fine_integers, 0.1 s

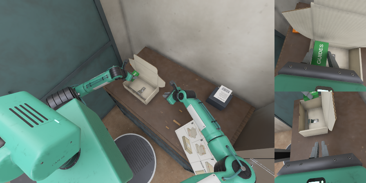R 555 104 153, -13 63 -77, 98 20 -1, 10. L 480 390 149, 56 10 -82, 18 -98 0, 49. Base. Camera 259 -165 1004, 17 44 -88, 80 -59 -14
55493,10449,15301,-16100,-19644,-5762,1035,47974,38980,14864,-29359,-2604,-9248,4900,0,0,0

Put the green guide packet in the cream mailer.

55511,10453,15290,-16098,-19644,-5763,1035,48840,37811,14741,-29388,-2573,-9230,4618,0,-6,0
